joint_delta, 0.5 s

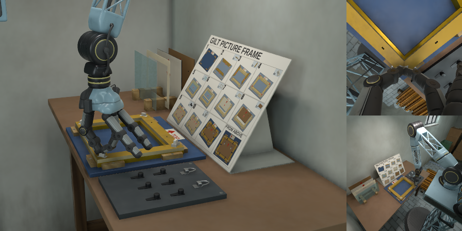R joints 13 64 -11 136 -28 -21 59, 382 -153 53, 0 0 -100, 64 -77 0, 0, tips 0 -13 175, 30 126 156, 0 6 173, -30 126 156. Torso joints 821. Base. Camera 26 -1308 538, 42 85 -31, 90 -45 0

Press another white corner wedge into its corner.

R498499500502504499498500t500516496i500500500m500494501r500502498 T498 B500500500
